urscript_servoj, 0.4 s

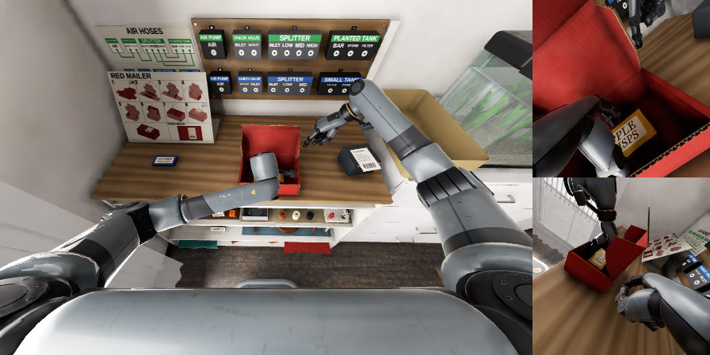R joints 48 43 -32 70 91 -82 -64, 641 -221 915, -1 0 -100, 9 100 0, 0, tips 35 77 95, 30 110 121, 6 40 65, -13 38 59. L joints 38 28 -67 102 10 -78 76, 539 -16 838, 0 0 -100, -100 3 0, 69, tips 16 -4 123, 27 -90 124, 6 -90 124, -16 -89 121. Torso joints 680. Base. Head 0 55. Camera 122 0 1423, 57 0 -82, 0 -100 0
servoj([0.8339, 0.7570, -0.5538, 1.2266, 1.5858, -1.4277, -1.1102]) # right
rq_move(255) # right
set_thumb([0.035, 0.077, 0.095]) # right
set_index([0.030, 0.110, 0.121]) # right
set_middle([0.006, 0.040, 0.065]) # right
set_ring([-0.013, 0.038, 0.059]) # right
servoj([0.6622, 0.4809, -1.1608, 1.7732, 0.1681, -1.3680, 1.3217]) # left
rq_move(71) # left
set_thumb([0.016, -0.004, 0.123]) # left
set_index([0.027, -0.090, 0.124]) # left
set_middle([0.006, -0.090, 0.124]) # left
set_ring([-0.016, -0.089, 0.121]) # left
set_torso([0.680])
set_base([0.000, 0.000, 0.0000])
set_head([-0.0017, 0.9608])

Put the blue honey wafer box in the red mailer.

set_thumb([0.036, 0.077, 0.094]) # right
set_index([0.030, 0.109, 0.121]) # right
set_middle([0.006, 0.040, 0.064]) # right
set_ring([-0.013, 0.038, 0.060]) # right
servoj([0.6831, 0.5143, -1.0839, 1.9167, 0.2266, -1.5006, 1.2781]) # left
rq_move(70) # left
set_index([0.027, -0.089, 0.124]) # left
set_ring([-0.017, -0.090, 0.121]) # left
set_base([0.000, 0.000, -0.0003])
